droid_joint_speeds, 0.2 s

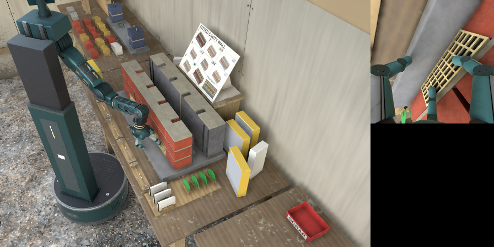R joints 104 44 50 -12 -101 -63, -20 -538 843, 33 -30 -90, 66 -61 44, 95, tips 0 -56 153, 48 28 152, -48 28 153. Torso joints 681. Base. Camera -1230 -1159 2245, 69 24 -68, 33 -94 0

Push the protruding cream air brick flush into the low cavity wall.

[-0.02, 0.03, -0.07, 0.00, 0.03, 0.03, 0.35, 0.000, 0.000, 0.000, 0.000, 0.000, 0.000, 0.000, 0.000, 0.000, 0.000, 0.000, 0.000, 0.00]
